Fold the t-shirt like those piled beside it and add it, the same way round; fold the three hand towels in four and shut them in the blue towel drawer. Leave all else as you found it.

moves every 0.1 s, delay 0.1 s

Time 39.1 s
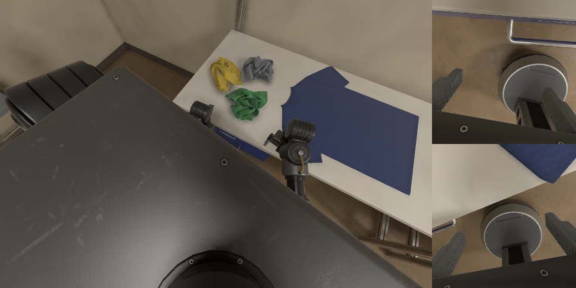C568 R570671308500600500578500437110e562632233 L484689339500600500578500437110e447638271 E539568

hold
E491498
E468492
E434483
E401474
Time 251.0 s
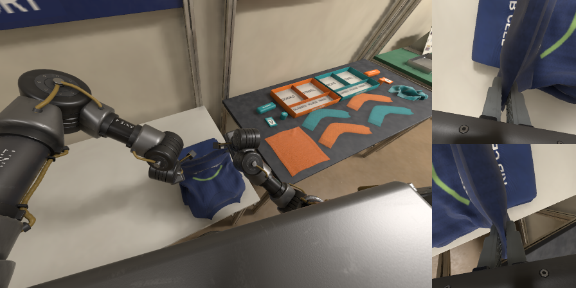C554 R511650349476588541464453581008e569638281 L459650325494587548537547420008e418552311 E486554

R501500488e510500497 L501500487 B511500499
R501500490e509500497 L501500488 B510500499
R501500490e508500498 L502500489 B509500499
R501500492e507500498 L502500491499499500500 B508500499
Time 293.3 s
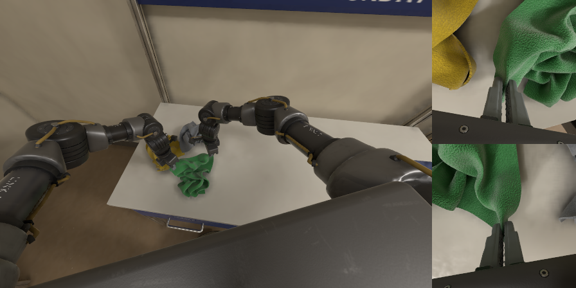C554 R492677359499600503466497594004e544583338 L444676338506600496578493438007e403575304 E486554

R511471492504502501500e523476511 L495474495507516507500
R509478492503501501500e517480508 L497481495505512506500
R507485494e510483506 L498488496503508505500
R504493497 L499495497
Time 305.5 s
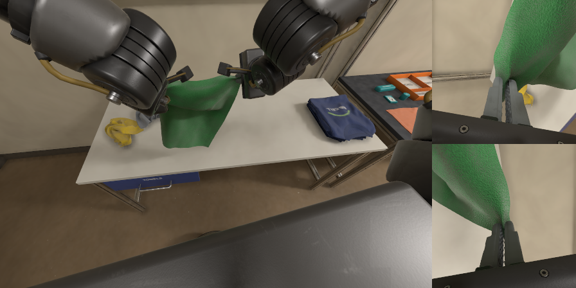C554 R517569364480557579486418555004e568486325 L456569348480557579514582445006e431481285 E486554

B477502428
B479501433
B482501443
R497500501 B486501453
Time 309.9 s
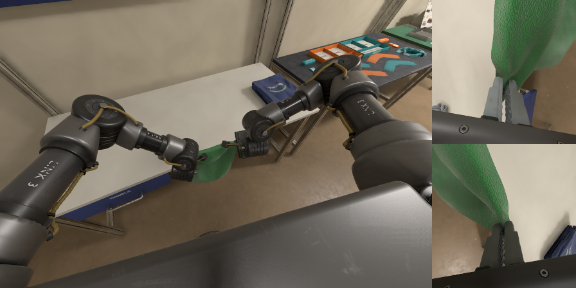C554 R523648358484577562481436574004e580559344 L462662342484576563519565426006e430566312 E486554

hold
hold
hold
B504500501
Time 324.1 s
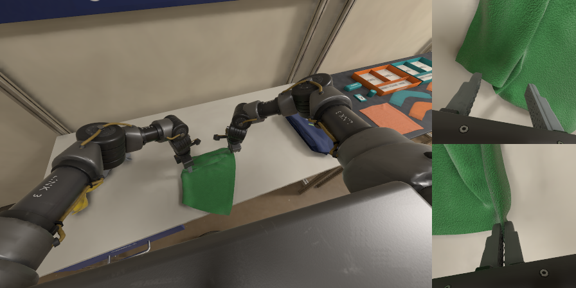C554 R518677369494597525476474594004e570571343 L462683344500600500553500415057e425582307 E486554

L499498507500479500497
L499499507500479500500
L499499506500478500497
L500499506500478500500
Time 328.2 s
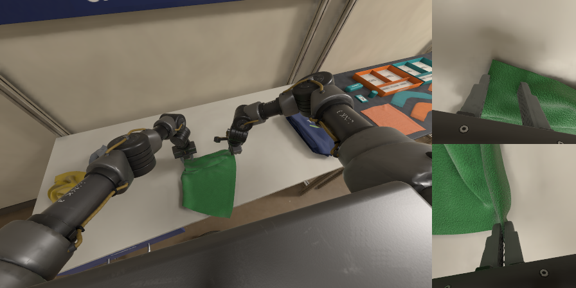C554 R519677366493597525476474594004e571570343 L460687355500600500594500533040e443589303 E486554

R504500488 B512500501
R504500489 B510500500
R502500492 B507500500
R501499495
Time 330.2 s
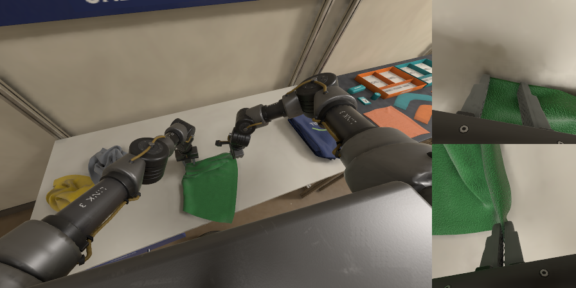C554 R521677361494597525476474594004e573570343 L462693353500600500598500521040e453592301 E486554

L499502499500501500493
hold
L499502499500500500500
hold
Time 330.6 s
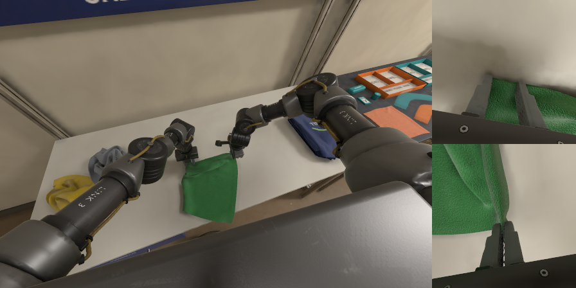C554 R520677361493597525476474594004e573570343 L462693353500600500598500520033e452592302 E486554

L499502499500500500494
hold
hold
hold
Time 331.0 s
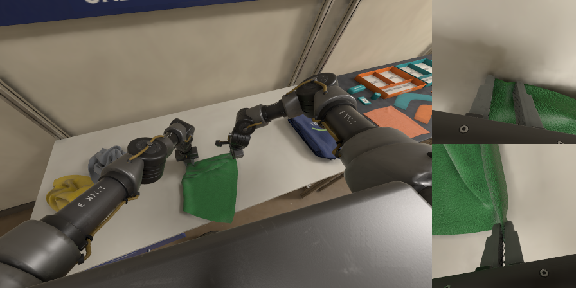C554 R520677361493597525476474594004e573570343 L462693353501600500598499520027e452592302 E486554

L499502499500499501494
hold
hold
hold
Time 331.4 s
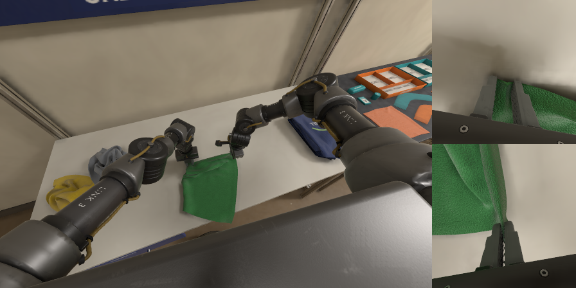C554 R520677361493597525476474594004e573570343 L462693353500600500598500521022e452592302 E486554

L498502499500500500494
hold
L498502499
hold
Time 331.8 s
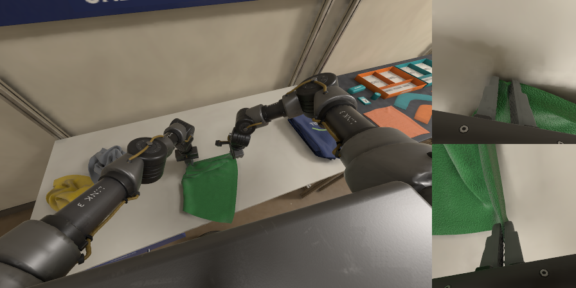C554 R520677361493597525476474594004e573570343 L462693353501600500598499521016e452592302 E486554

hold
L498502499500500501494
hold
hold
L498502499500500500496
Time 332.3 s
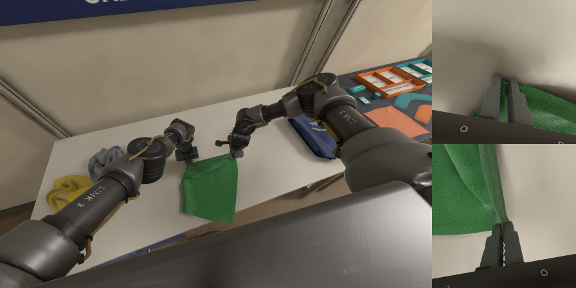C554 R520677361493597525476474594004e573570343 L462693353500600500598500521011e452592302 E486554

hold
hold
hold
hold
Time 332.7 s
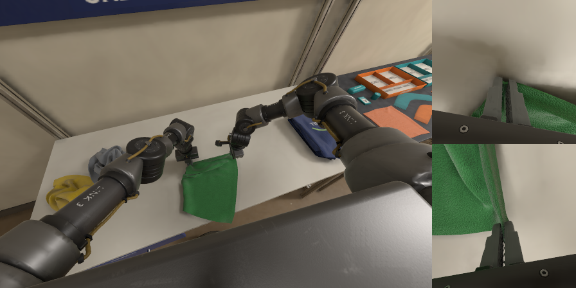C554 R520677361493597525476474594004e573570343 L462693353501600500598499521007e451592302 E486554

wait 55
R500499502501500500500 L499507491500499501500
R499499504502500500500 L499502493502498502500e464506502
R498498508503499501500 L497492498506496502500e446510500
R496497513506498501500 L494482504510494503500e445512495
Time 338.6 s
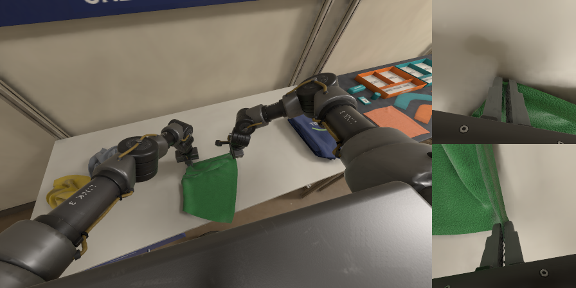C554 R520677361493596526476473593004e573570343 L462693352500600501598500522007e443592303 E486554

R496495517508498502500 L494475506514493504500
R496494518509498503500 L496473505517493505500
R496493519510497503500 L497473505518494505500
R496494520510497503500 L497473507519497506500
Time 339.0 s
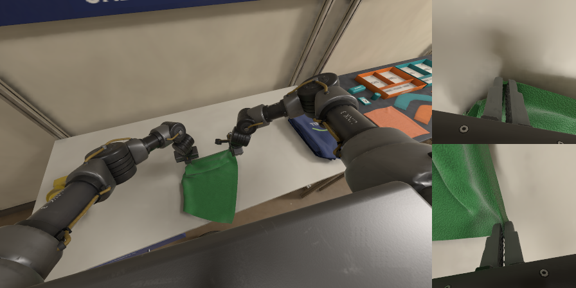C554 R519676367490593534475464590004e575570342 L462686353494598517595500530006e425596300 E486554

R495494520510497503500 L496474510519499506500
R494494520510497503500 L495477512519500507500
R495495517509498503500 L495480512516500506500
R497496512507499502500 L497485509512500504500e494495502
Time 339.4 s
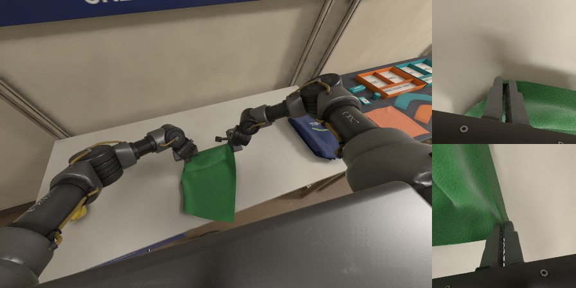C554 R517673375485588545472452583004e576571342 L460676356486590541595500532006e416596299 E486554

R499498507505499502500 L498490506508499502500
R499498504 L499495503
L499499501501500501500
hold
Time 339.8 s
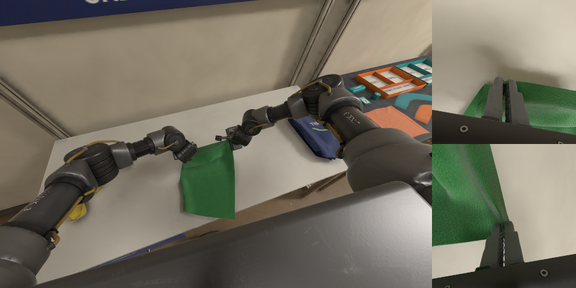C554 R516672379482584551473446579004e578571342 L459672359482584551594500533006e415594299 E486554

hold
hold
Le499506496
L501499500e497518488
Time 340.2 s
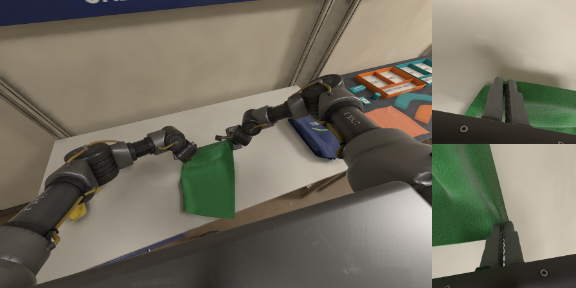C554 R516672379482584551473446579004e578571342 L459672359482584551595500533006e415594299 E486554

Le496530479
Le497535475
Le498534474
Le500532473
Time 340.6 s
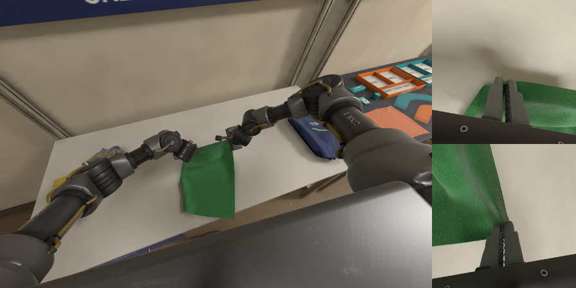C554 R516672379482584551473446579004e578571342 L459672359482584551595500533006e414604293 E486554

L500500500e501529474
Le502526475
Le502523477
R500500500 Le503520478
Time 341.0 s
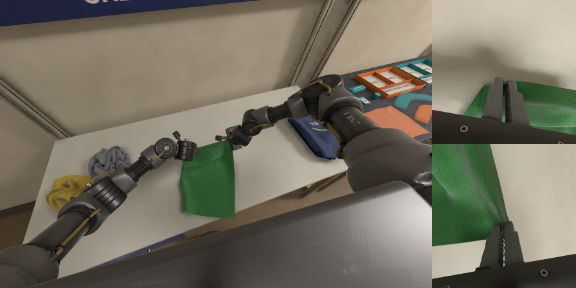C554 R516672379482584551473446579004e578571342 L459672359482584551594500533006e415616283 E486554

Le504517481
L500500500e505515482
Le506513484
Le507512486
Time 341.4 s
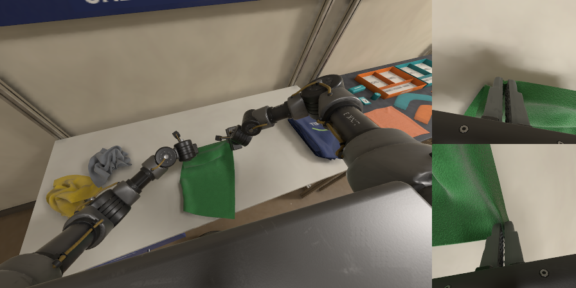C554 R516672379482584551473446579004e578571342 L459672359482584551594500533006e417623275 E486554

Le508511488
Le510509490
Le512508490
hold
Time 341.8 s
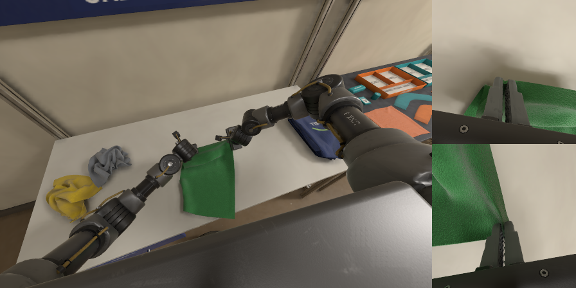C554 R516672379482584551473446579004e578571342 L459672359482584551595500533006e421627270 E486554

L500500499
hold
hold
hold
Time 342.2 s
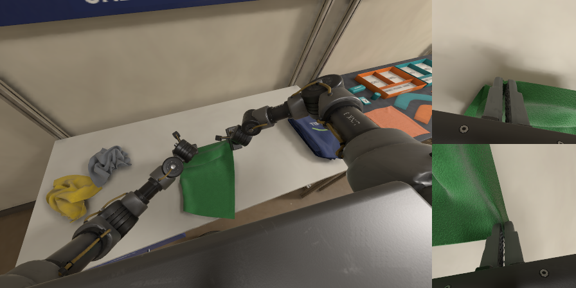C554 R516672379482584551473446579004e578571342 L459672359482584551595500533006e423628268 E486554

Re507510496
Re515520491
R500500500e520528487
Re519531485
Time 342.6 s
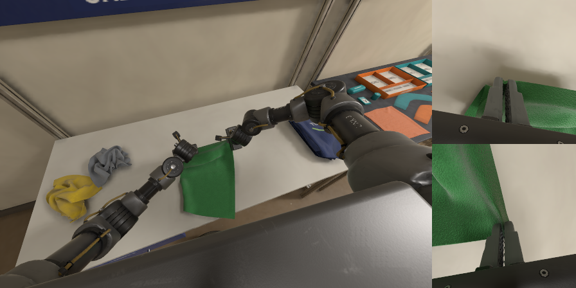C554 R516672378482584551472446580004e580574341 L459672359482584551595500533006e423628268 E486554

Re517532483
Re515532482
Re512531481
Re510532480
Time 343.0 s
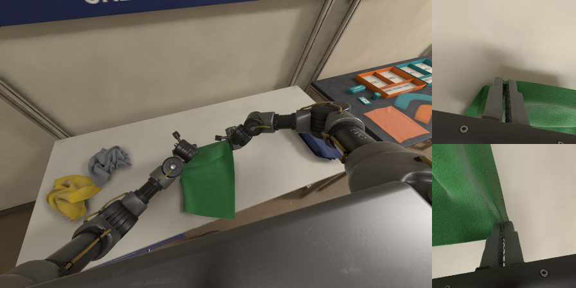C554 R516672379482584551473446580004e587586334 L459672359482584551595500533006e423628268 E486554

Re508531479
Re505531479
Re503531478
R499500499501500500500e501531477
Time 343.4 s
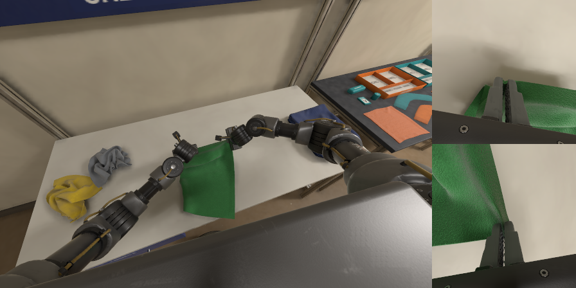C554 R516672379482584551473446580004e590598327 L459672359482584551595500533006e423628268 E486554

Re499530477
R500500500e496529476
Re494529475
Re491528474
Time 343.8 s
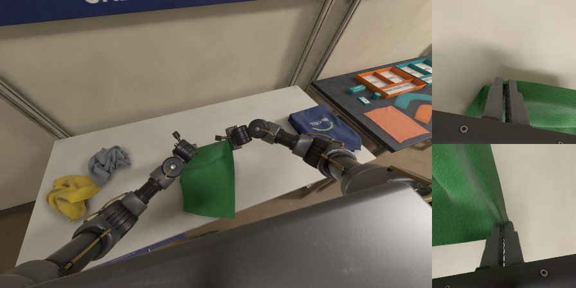C554 R516672378482584551472446579004e590610318 L459672359482584551595500533006e423628268 E486554

Re489528474
R500499500e487526474
Re486524475
hold
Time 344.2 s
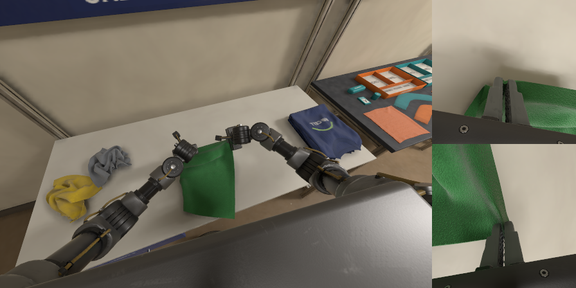C554 R516672379482584551472446579004e585621308 L459672359482584551595500533006e423628268 E486554

R500500500
hold
hold
hold
